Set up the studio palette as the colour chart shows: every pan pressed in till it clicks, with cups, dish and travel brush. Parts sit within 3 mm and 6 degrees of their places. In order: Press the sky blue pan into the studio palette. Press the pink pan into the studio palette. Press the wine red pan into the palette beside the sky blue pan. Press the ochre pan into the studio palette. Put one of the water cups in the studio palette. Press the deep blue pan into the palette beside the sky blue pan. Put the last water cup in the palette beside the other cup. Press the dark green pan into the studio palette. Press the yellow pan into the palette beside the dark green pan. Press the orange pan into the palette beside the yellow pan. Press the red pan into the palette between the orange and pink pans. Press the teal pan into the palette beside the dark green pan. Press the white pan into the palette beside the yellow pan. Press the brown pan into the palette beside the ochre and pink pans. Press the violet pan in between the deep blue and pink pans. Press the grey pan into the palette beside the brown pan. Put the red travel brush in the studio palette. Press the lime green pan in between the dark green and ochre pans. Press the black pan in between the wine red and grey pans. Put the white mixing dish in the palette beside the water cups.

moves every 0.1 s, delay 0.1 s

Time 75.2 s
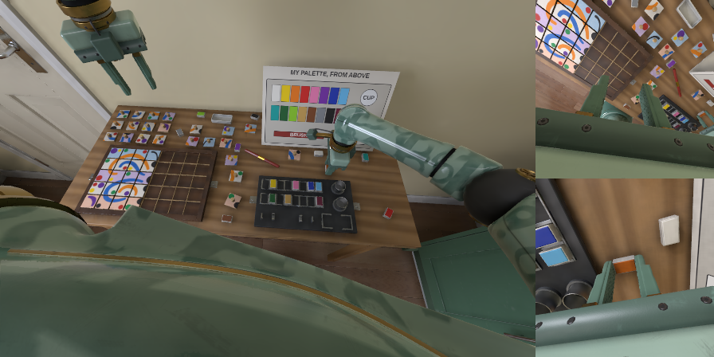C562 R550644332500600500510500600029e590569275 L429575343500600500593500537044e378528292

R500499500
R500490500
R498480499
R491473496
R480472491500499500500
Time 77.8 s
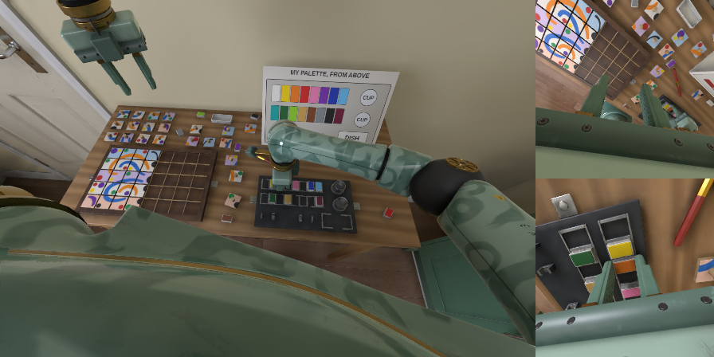C562 R509642316500600500505500600029e570571281 L429575343500600500593500537044e378529293

R500498500
R500497500
hold
hold
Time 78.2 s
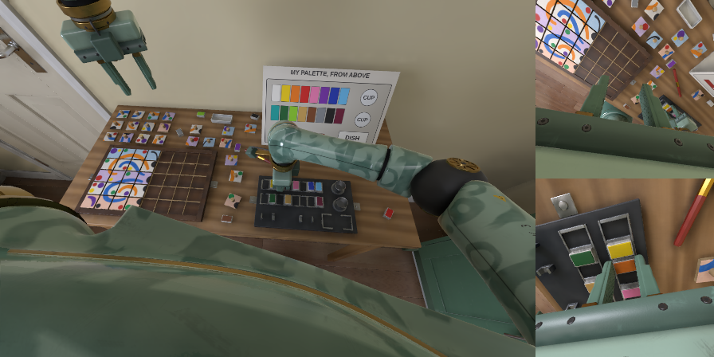C562 R509642316500600500505500600029e571571280 L429575342500600500593500537044e378528292

hold
R500497500500501500510
R500497500500501500508
R500497499500500500500
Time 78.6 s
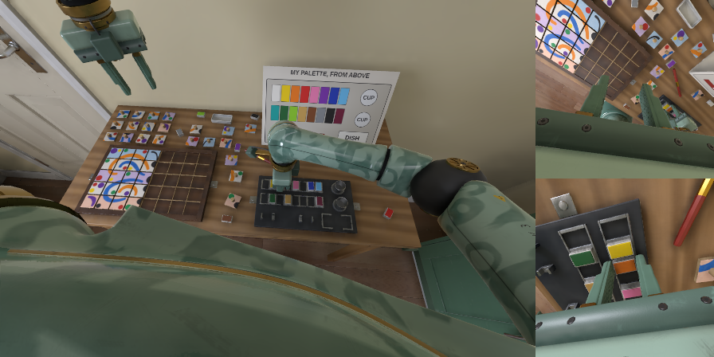C562 R509641316499600500506500600039e571571280 L429575343500600500593500537044e378528292

R500494499
R502489499
R511484496500502500500
R523483493500505500500
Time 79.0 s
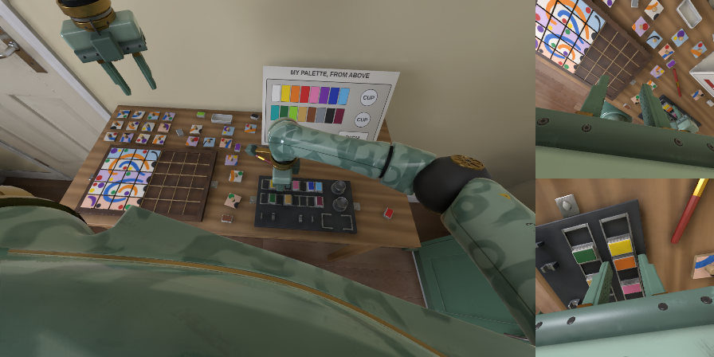C562 R510638316499600500506500600037e574568281 L429575343500600500593500537044e378528292

R540489489500508500500
R554495485499510500500
R561499482499511500500
R564500482499512500500
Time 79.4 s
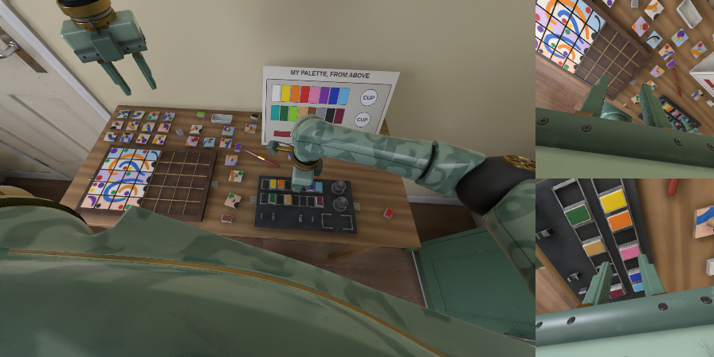C562 R528634311499600501519500598037e594565275 L429575343500600500593500537044e378528292

R564500482499513500500
R564500482499513499500
R564500481500512499500
R564500481500512500500
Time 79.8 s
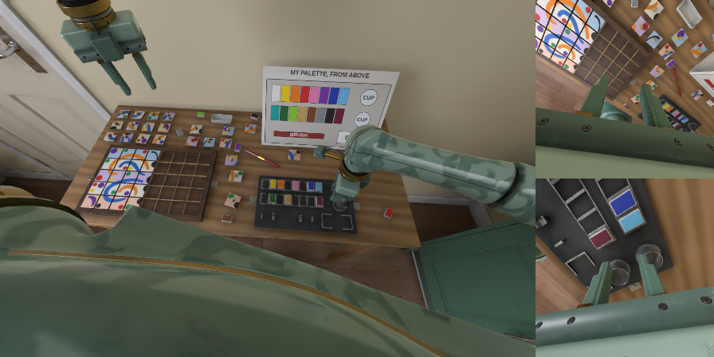C562 R552634305500600500534500594037e610563263 L429575343500600500593500537044e378528292

R564501481499512500500
R561503482499512499500
R551506485499510499500
R539509489500508500500
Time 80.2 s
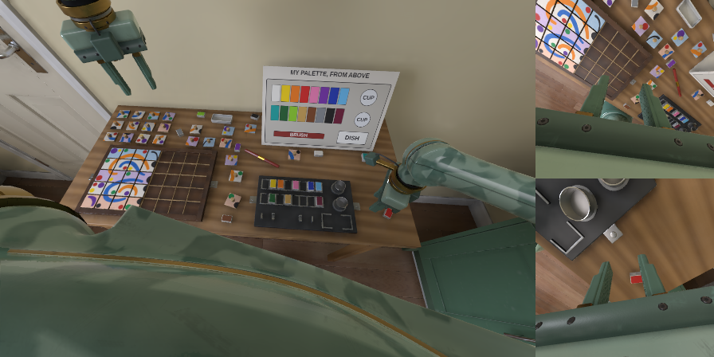C562 R582635296500600500552500585037e627558241 L429575343500600500593500537044e378528292

R523509493
R509507497
hold
R500501500
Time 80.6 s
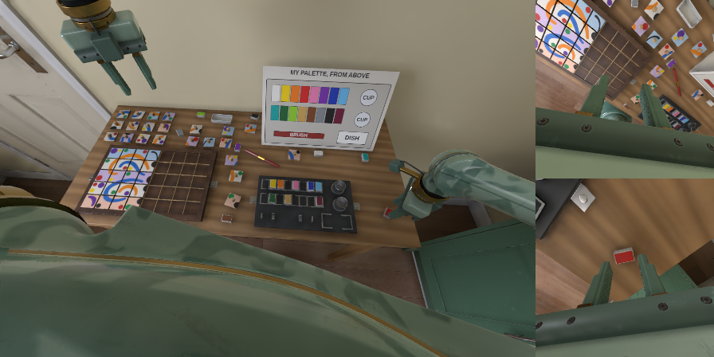C562 R590638294500600500557500582037e628559237 L429575343500600500593500537044e378528292

hold
hold
R499506499500501500500
R499512499500502499500
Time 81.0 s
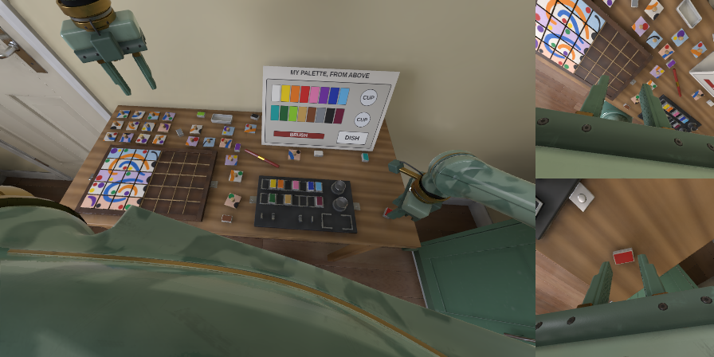C562 R590639294500600500557500582037e628559237 L429575343500600500593500537044e378528292

R499513499
R499511499500500500500
R500508500
R500504500500500500463
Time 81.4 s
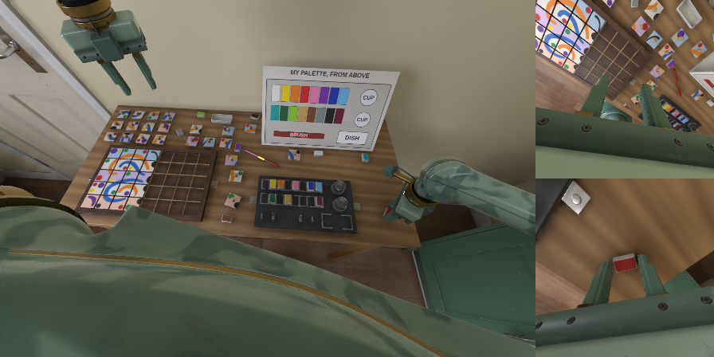C562 R590644294500600500558500582037e627562238 L429575343500600500593500537044e378528292

R500501500
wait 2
R500498499
R500490499
R498480501
